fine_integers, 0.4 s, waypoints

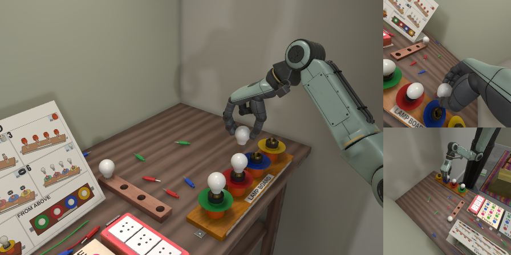R 453 -271 1021, 1 -1 -100, 97 -24 1, 37, tips 19 27 148, 31 83 149, 8 82 150, -13 51 67. Base. Camera 347 495 1447, 28 -83 -48, -95 -32 1
45252,-27061,102101,24627,19363,47,3667,1919,2674,14840,3072,8278,14942,779,8224,14967,-1337,5146,6700,0,0,0

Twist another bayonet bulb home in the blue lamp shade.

40914,-29598,101102,22601,21870,-21,2206,1996,4476,14438,2973,7455,14757,736,7293,14679,-1332,5061,6756,-15,0,4
